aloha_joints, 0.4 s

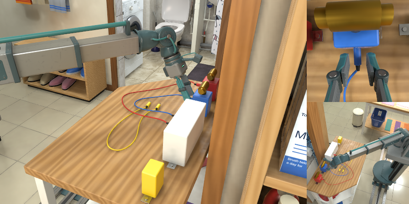R joints -48 92 163 177 -21 -74 51, 695 590 63, 47 0 -88, -1 -100 0, 26. Torso joints 603. Base. Camera 946 -308 575, -34 79 -51, 91 41 2
[-0.831, 1.610, 0.163, 0.177, -0.370, -1.291, 0.887, 0.27, 0.603, 0.000, 0.000, 0.000]

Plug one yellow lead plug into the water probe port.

[-0.820, 1.647, 0.144, 0.158, -0.267, -1.248, 0.599, 0.27, 0.603, 0.000, 0.000, 0.000]
